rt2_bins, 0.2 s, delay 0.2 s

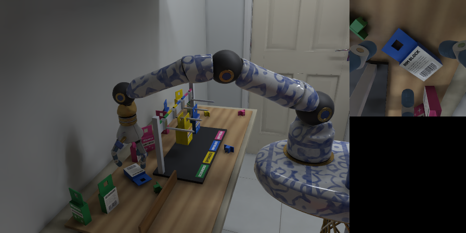R 631 213 121, 2 0 -100, 93 -37 1, 81, tips 0 -49 147, 42 24 147, -42 24 147. Base. Camera 147 926 673, 36 -83 -42, -93 -37 -7

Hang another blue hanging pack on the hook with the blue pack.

0 128 123 120 128 130 117 108 128 128 128 128 128 128 128 128 128 128 128 128
